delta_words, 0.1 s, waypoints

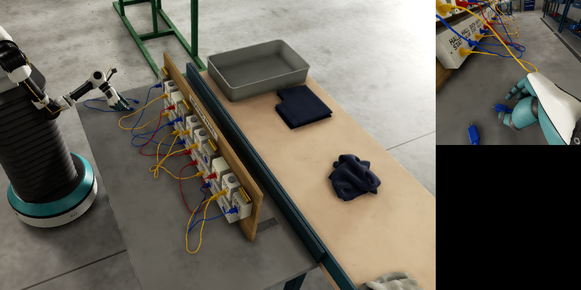R -444 1472 1684, 63 77 14, 21 1 -98, 15, tips 15 26 124, 15 69 126, 7 43 74, -10 40 66, -22 39 59. Base. Camera 1506, 3 72 69, 100 -4 0

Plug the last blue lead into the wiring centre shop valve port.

R right 8 down 19 away 2 ccw 1 open 1t500500500i500500500m500500500r500500500l500500499 B500500500
